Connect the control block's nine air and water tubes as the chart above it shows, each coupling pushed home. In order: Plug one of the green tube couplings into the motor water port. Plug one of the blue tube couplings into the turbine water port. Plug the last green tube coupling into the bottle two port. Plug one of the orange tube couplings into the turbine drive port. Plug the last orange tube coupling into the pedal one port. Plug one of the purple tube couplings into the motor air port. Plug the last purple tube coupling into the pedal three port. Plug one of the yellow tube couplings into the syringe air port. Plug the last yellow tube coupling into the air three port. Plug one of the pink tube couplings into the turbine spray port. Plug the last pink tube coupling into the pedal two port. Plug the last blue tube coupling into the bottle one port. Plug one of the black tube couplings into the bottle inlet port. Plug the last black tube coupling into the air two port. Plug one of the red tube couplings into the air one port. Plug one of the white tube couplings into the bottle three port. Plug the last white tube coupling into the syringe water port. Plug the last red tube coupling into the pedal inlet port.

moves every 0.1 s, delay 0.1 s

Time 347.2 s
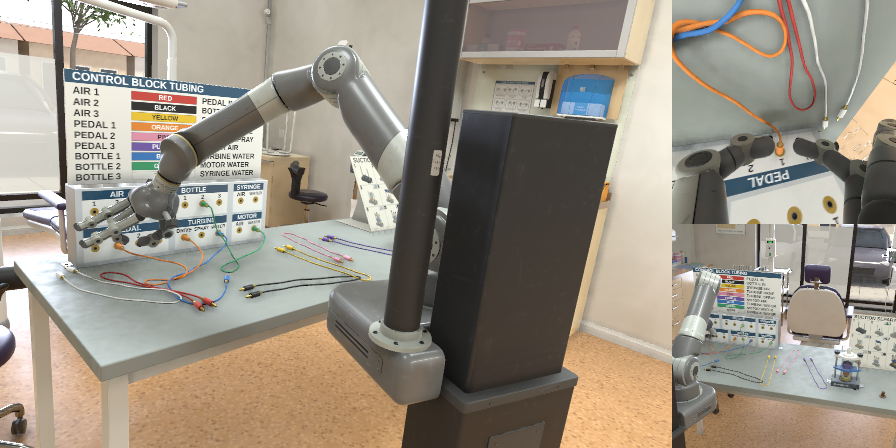C513 R386584529452587513434474429021t500477658i530623659m500521660r470619662e504476498

R540488515
R542495531500500498500i500505496
R543499539
R544500541
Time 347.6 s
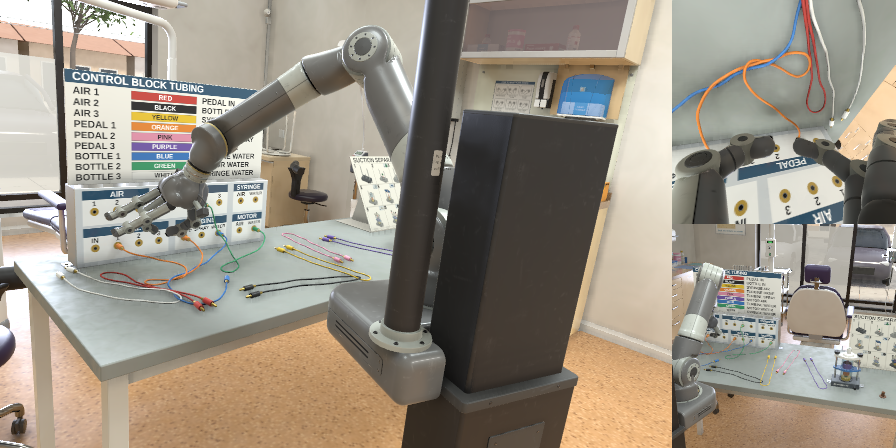C513 R405581540453587514434476429021t500477658i530624658m500521660r470619662e518471501

R545500542500500499500i500501499
R544500542
R543501540501500499500
R544501541501500498500
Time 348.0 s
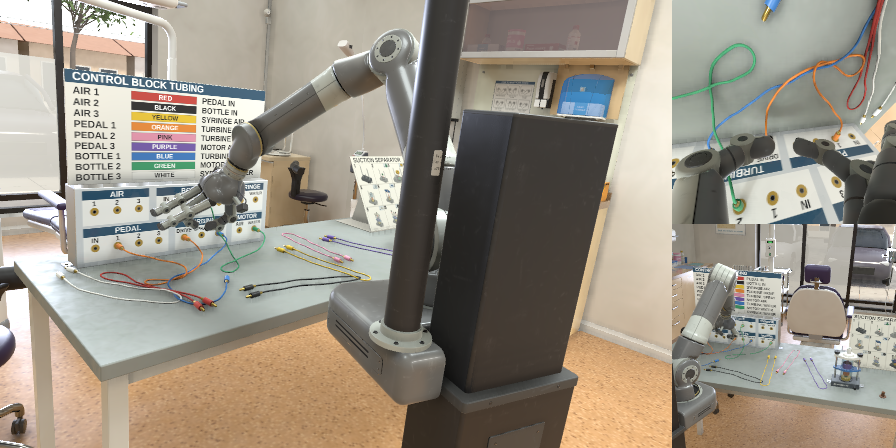C513 R424581559454587515433477429021t500477658i530625657m500521660r470619662e532471508

R544500541
R544500541
R544500541500500499500
R543500540501500499500
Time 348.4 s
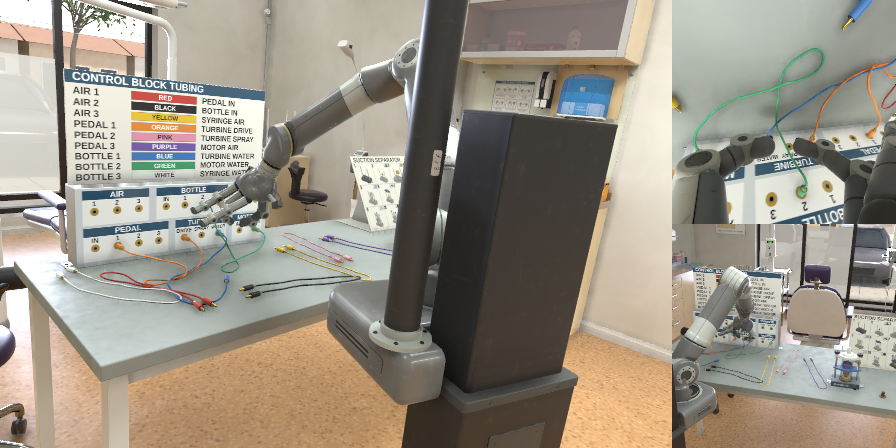C513 R441581575455588515433478429021t500477658i530625657m500521660r470619662e545474515

R543500540
R544500541501501499500
R545501541
R543500540501500499500
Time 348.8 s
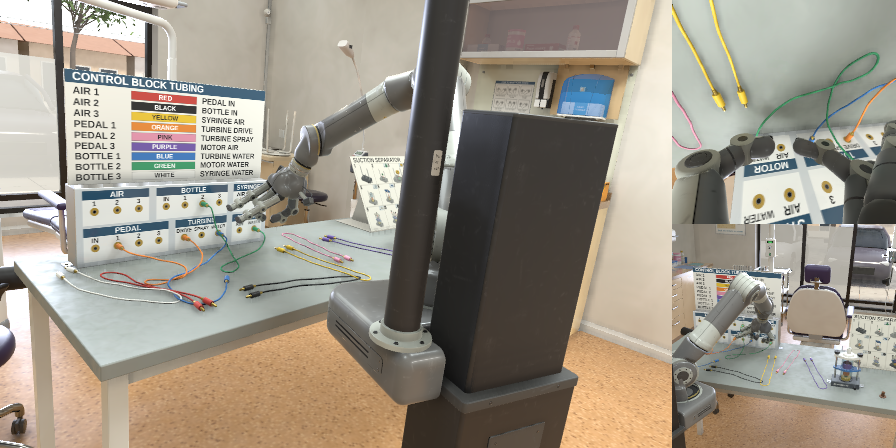C513 R460581594456588516433480429021t500477658i530625657m500521660r470619662e556479520

R543501541
R543503541501500499500
R542507541502501498500
R541511540502501497500
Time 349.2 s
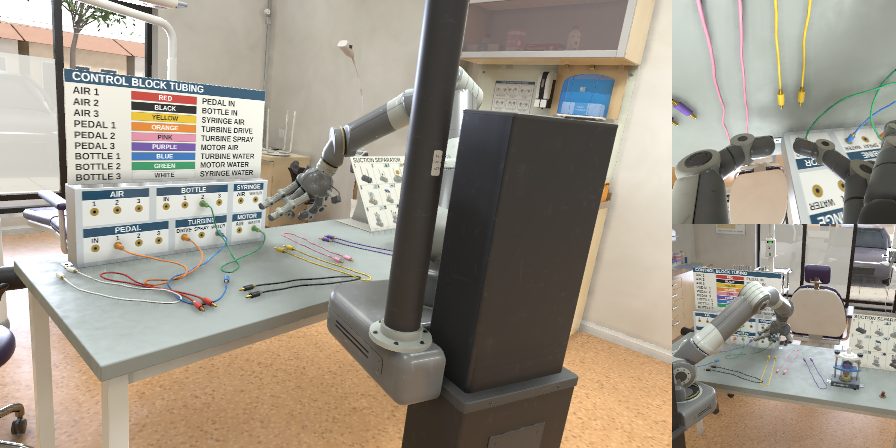C513 R479582612457589517433482428021t500477658i530625657m500521660r470619662e563487526

R539515541502500497500
R537517540503500497500
R533519534503501498500
R525518526502501498500
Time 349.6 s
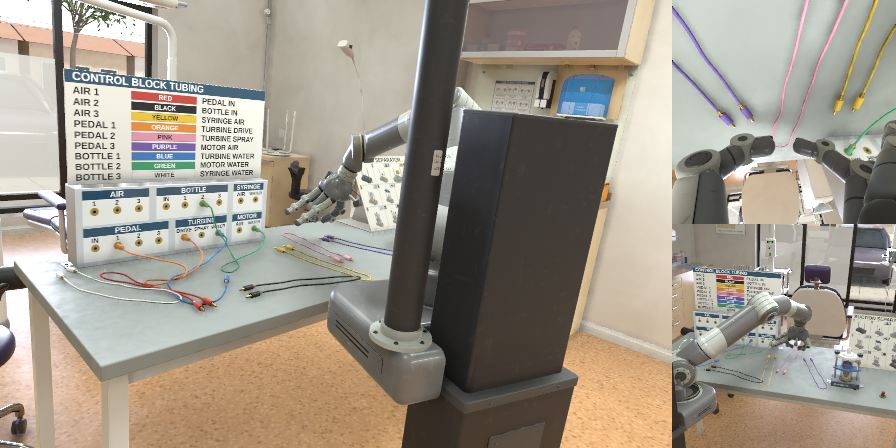C513 R498590632461590520432487428021t500477658i530625657m500521660r470619662e566498533

R515515516
R506510507
R501504502
hold
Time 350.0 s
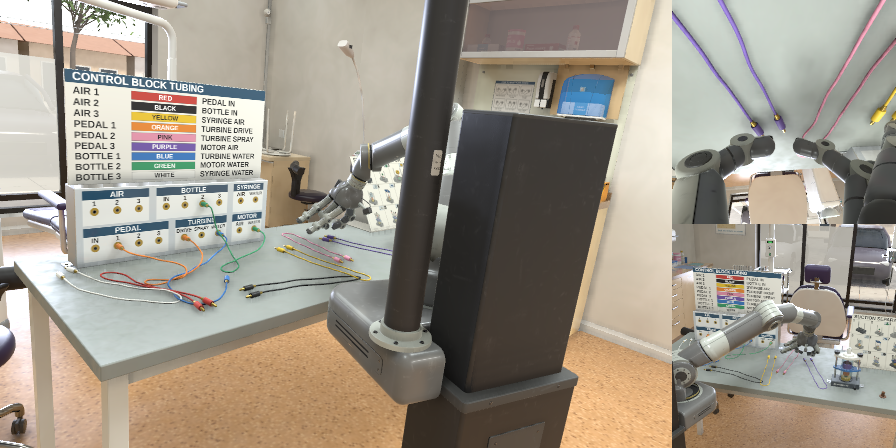C513 R502594637462590521432488428021t500477658i530625657m500521660r470619662e566503536

R500500500501500500500
hold
hold
R499505500
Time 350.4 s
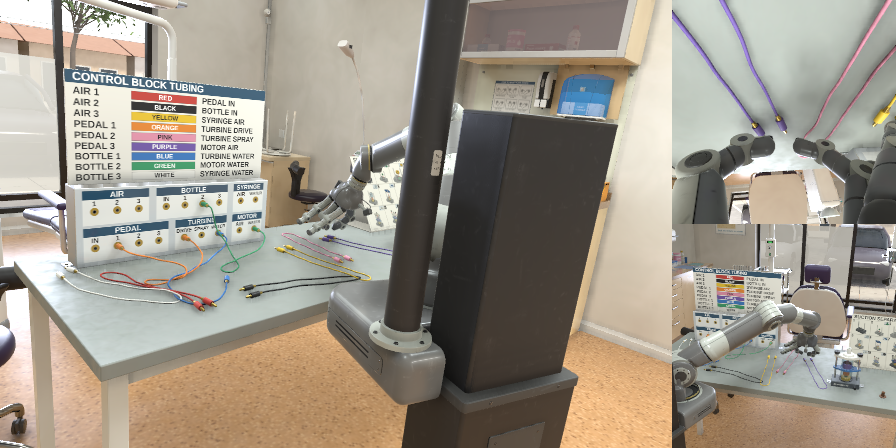C513 R502594637462590522432489428021t500477658i530625657m500521660r470619662e566503535

R499511500
R500518500
R501521501
R501518500
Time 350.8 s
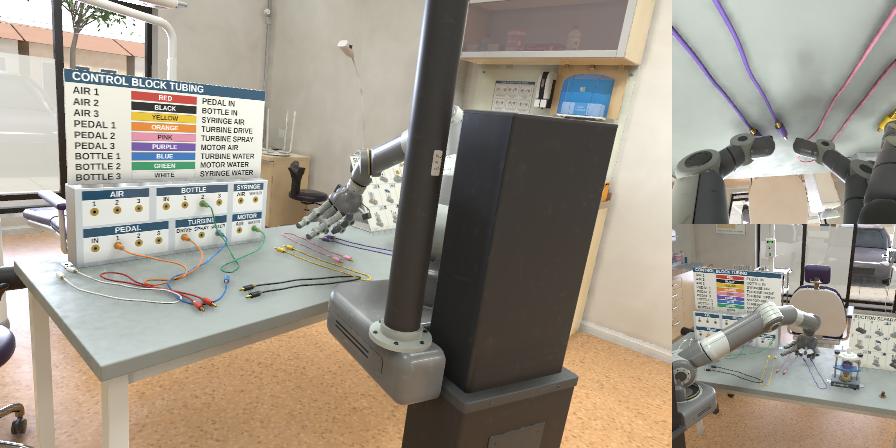C513 R502600637462590522432489428021t500477658i530625657m500521660r470619662e566506537

R500513500500501499500
R500508500
R500504500500500500500
hold
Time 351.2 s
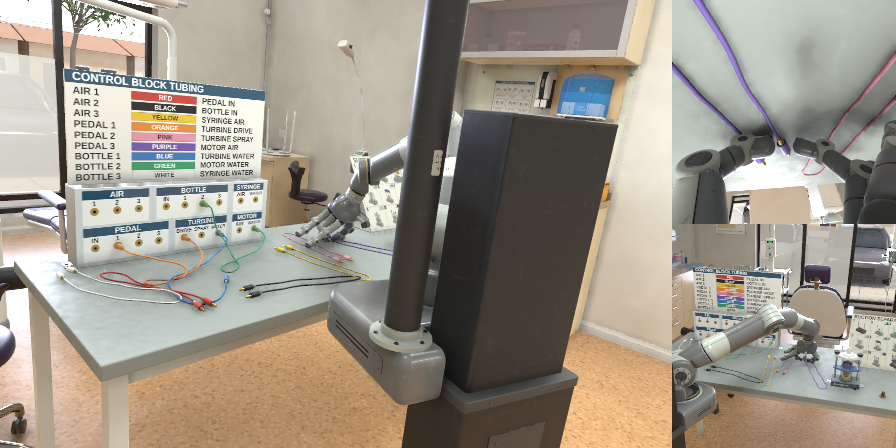C513 R502605637463590522431490428020t500478657i530625657m500521660r470619662e566508538

hold
R500503499t500504501m500495500
hold
Rm500495500
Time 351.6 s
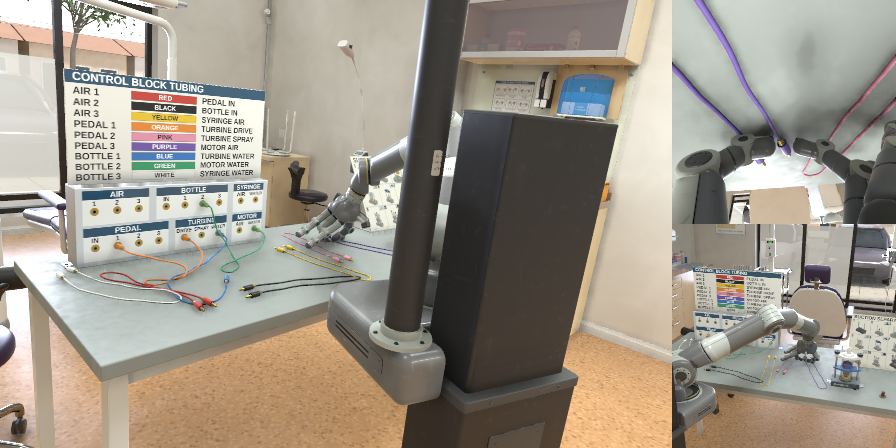C513 R502605637463590523431490428017t500479657i530625657m500519660r470619662e566507538

Rt500503501m500495500
Rt500503501m500495500
Rm500495500
Rt500504500m500495500
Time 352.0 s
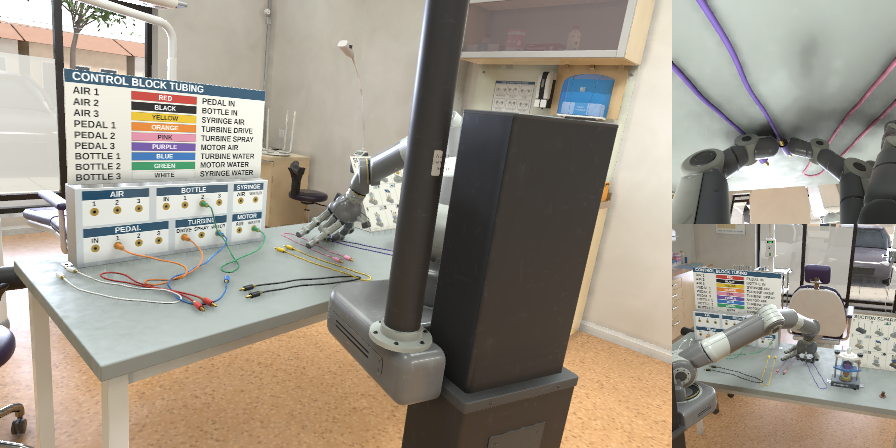C513 R503605637463590523431490428008t500482658i530625657m500513660r470619662e566507538

Rt500499500m500499500
Rt500505497i500497502m500490494r500504497
Rt500512493i500494505m500480487r500501500
Rt500516491i500493506m500474482r500496503
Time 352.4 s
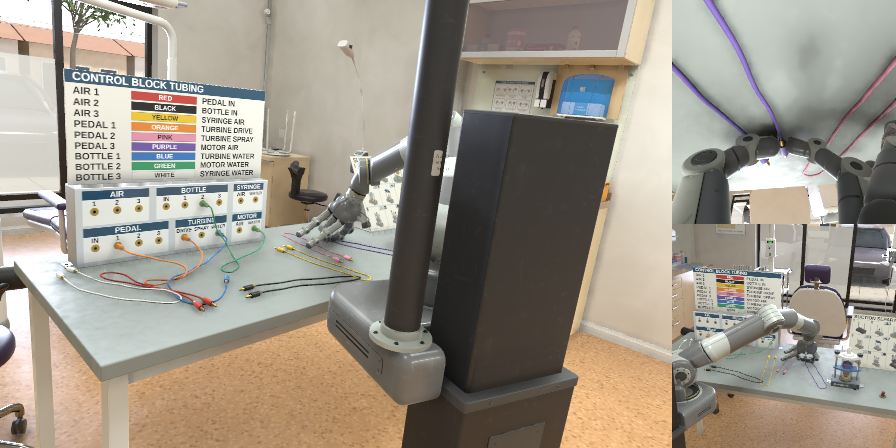C513 R503605637463590522431490428006t500483657i530623658m500512660r470620661e566508538

Ri500492506r500492507
Rt500516491i500492506r500492506
Rt500517490i500492506m500474482r500494504
Ri500492505r500495503
